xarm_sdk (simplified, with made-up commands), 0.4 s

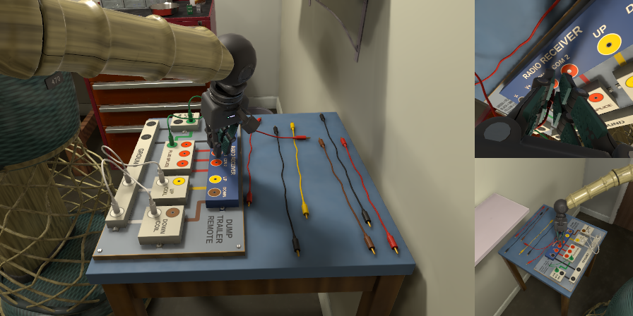R 643 -68 72, -23 26 -94, -72 -69 -1, 10. Camera 850 -690 493, -21 79 -58, 97 23 -3
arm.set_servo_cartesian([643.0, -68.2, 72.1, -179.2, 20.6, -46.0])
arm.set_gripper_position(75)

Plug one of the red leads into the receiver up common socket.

arm.set_servo_cartesian([639.8, -67.6, 69.0, -179.8, 20.0, -46.3])
arm.set_gripper_position(1)
